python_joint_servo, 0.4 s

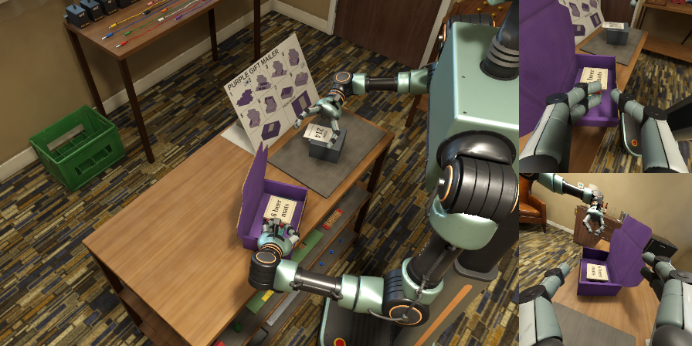R joints -13 36 89 120 -75 -34, 397 -224 1047, 24 96 -17, 92 -16 37, 104, tips 0 -61 146, 12 60 147, -12 60 147. L joints 1 11 90 71 -90 0, 419 103 985, 0 -86 -50, -100 0 0, 12, tips 0 15 145, 12 -14 147, -12 -14 147. Torso joints 898. Base. Camera 305 751 2010, 17 -62 -77, -96 -27 0
right.servo_j([-0.233, 0.632, 1.559, 2.086, -1.300, -0.590])
right.gripper.move(0.104)
right.move_thumb(0.000, -0.061, 0.146)
right.move_index(0.012, 0.060, 0.147)
right.move_middle(-0.012, 0.060, 0.147)
left.servo_j([0.009, 0.195, 1.564, 1.238, -1.574, 0.001])
left.gripper.move(0.012)
left.move_thumb(0.000, 0.015, 0.145)
left.move_index(0.012, -0.014, 0.147)
left.move_middle(-0.012, -0.014, 0.147)
torso.move(0.898)
base.move(0.000, 0.000, 0.000)

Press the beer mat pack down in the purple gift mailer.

right.servo_j([-0.141, 0.576, 1.483, 2.036, -1.352, -0.591])
right.gripper.move(0.099)
right.move_thumb(0.000, -0.057, 0.146)
right.move_index(0.012, 0.057, 0.147)
right.move_middle(-0.012, 0.057, 0.147)
left.servo_j([0.034, 0.127, 1.516, 1.169, -1.568, -0.020])
left.move_thumb(0.000, 0.015, 0.146)
